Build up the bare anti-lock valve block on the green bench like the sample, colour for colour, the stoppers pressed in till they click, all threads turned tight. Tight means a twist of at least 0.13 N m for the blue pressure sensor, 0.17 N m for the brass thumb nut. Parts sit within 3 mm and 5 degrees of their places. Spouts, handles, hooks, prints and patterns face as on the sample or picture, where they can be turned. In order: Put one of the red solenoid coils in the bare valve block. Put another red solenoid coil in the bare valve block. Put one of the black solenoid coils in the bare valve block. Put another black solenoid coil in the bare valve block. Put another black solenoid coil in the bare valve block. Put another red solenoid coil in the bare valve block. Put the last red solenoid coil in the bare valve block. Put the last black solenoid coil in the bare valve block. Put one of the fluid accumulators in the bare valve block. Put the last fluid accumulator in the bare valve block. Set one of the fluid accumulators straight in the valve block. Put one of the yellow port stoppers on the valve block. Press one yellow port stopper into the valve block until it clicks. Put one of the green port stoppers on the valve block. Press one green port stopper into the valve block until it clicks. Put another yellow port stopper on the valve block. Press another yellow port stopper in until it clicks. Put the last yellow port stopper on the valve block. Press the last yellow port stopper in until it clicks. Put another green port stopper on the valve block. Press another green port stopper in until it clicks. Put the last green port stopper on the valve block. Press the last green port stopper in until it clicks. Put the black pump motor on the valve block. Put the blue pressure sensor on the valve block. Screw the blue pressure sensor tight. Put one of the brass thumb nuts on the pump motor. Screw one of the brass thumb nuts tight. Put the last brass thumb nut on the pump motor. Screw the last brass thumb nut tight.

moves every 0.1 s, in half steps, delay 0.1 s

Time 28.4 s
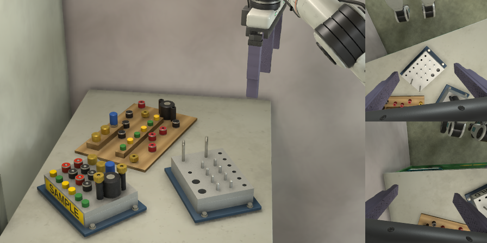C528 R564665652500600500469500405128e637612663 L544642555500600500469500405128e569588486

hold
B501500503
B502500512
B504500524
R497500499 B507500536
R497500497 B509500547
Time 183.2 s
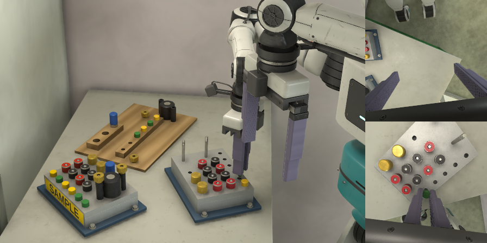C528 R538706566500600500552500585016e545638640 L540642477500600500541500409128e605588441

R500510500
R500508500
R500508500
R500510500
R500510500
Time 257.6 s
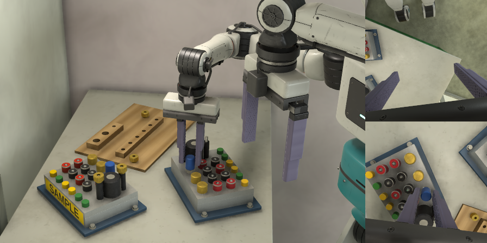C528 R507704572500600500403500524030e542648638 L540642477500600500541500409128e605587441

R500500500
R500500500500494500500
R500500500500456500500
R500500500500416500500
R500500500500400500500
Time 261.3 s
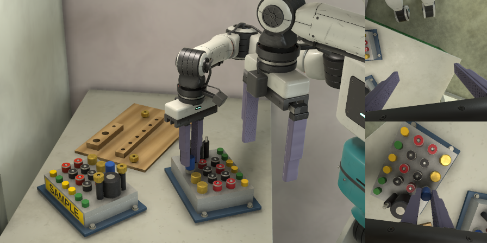C528 R507704571500600500412500452022e542649638 L540642477500600500541500409128e604587441

R500500500500610500500e499492503
R500500500500610500500
R500500500498612501500
R501500502498612501500
R501500502498610501500
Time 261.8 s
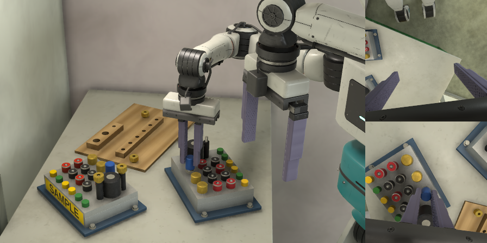C528 R507704571500600500414500552022e542648638 L539642477500600500541500409128e605588441

R500500500500610500500
R500500500500610500500
R500500500500610500500
R500500500499610498500
R500500500498610501500
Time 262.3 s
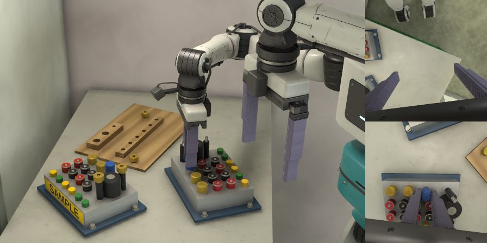C528 R507704572500600500501500600022e541649637 L539642477500600500541500409128e605588441

R500500500500612500500
R500500500500612500500e501494502
R500500500498610501500
R500502500498610501500
R500502500500610500500
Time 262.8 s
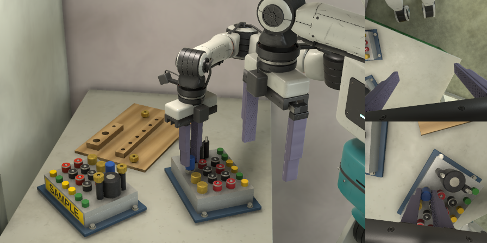C528 R507704572499600500587500550022e542648638 L540642477500600500541500409128e605587441

R500502500500610500500
R500502500498604501500
R500502500498566501500
hold
hold
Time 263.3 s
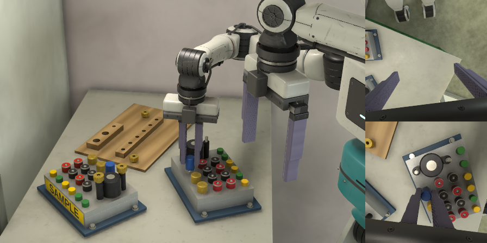C528 R507704572500600500598500482022e542649638 L540642477500600500541500409128e605587441

hold
R500500500500500500510
R500500500500500500508
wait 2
R500500500500474500500
R500500500500430500500
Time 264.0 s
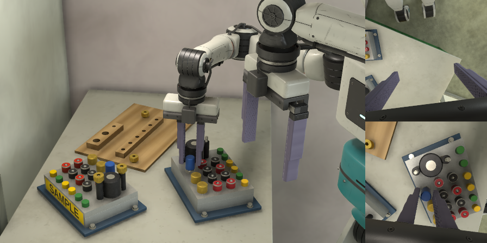C528 R507704572500600500599500484030e542649638 L540642477500600500541500409128e605587441

R500500500500400500500e501494502
R500500500500392500500
R499500498500390500500
R500502500500390500500
R500500500500390500500
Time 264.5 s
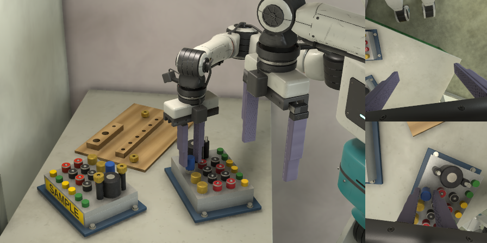C528 R507704571500600500571500570030e542649638 L540642477500600500541500409128e605587441

R500500500500390500500
R500500500500388500500
R500500500500388500500
R500500500500390500500e502496504
R500500500500390500500
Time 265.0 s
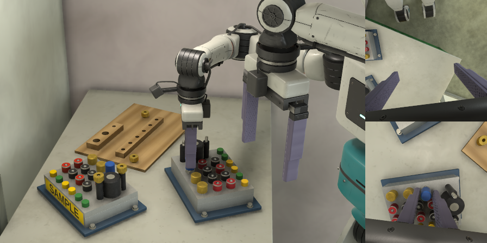C528 R507704572500600500475500597030e542649638 L539642477500600500541500409128e605587441

R500500500498390501500
R500500500500390500500
R500500500501390502500
R500500500500390500500
R500500500500390500500e501494502
